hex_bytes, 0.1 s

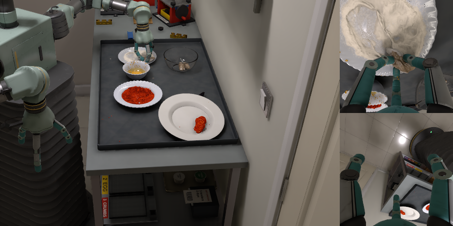R -349 880 1016, 0 100 0, -6 0 100, 142, tips 0 -82 147, 71 41 147, -71 41 147. L -84 1082 1950, 9 99 -10, 59 3 80, 23, tips 0 25 147, 11 -7 146, -18 -10 146. Base. Camera 1108, 2 59 81, 100 -3 0

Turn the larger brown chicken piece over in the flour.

8008008008008008000008008008008008008008008008007CC7F07F77E07997CCF03800800800800800800800800800800800800
